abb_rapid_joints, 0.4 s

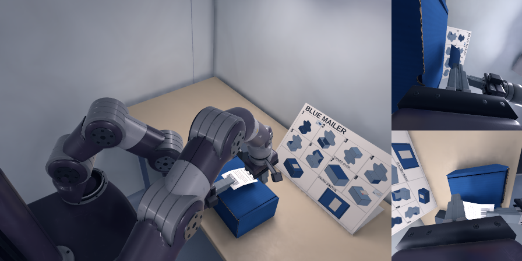R joints -22 54 -2 83 -10 33 -60, 570 -3 209, 24 0 -97, -97 0 -24, 0. L joints -29 45 71 71 28 -97 -87, 492 75 164, 100 -1 0, 0 -1 100, 0. Torso joints 855. Base. Camera 77 -409 951, 38 65 -66, 85 -53 -3
T_ROB_R: MoveAbsJ [-22.3,53.7,-1.8,82.9,-9.9,32.8,-59.7], vmax, fine, tool0;
T_ROB_R: g_MoveTo 0.0;
T_ROB_L: MoveAbsJ [-28.6,45.2,71.5,71.3,28.5,-97.2,-86.8], vmax, fine, tool0;
T_ROB_L: g_MoveTo 0.3;
Set_torso [854.6];
Set_base [0.0,0.0,0.0];

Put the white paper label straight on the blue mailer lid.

T_ROB_L: MoveAbsJ [-32.4,47.7,70.5,69.0,32.7,-96.1,-86.7], vmax, fine, tool0;
T_ROB_L: g_MoveTo 0.0;
Set_base [-0.2,0.0,0.0];
